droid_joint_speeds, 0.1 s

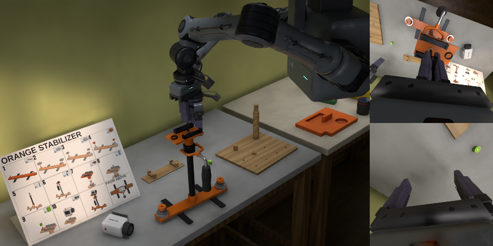R joints 71 60 -90 112 -78 -15 140, 395 -309 104, 0 0 -100, 0 100 0, 94. L joints 124 15 -116 98 -69 30 118, 482 68 346, 0 0 -100, 80 60 0, 8. Torso joints 516. Base. Camera 671 1467 1049, -11 -88 -46, -99 16 -6

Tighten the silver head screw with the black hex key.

[0.00, 0.00, 0.00, 0.00, 0.00, 0.00, 0.00, 0.00, -0.04, 0.00, -0.01, 0.01, 0.02, -0.04, 0.01, 1.00, 0.000, 0.000, 0.000, 0.00]
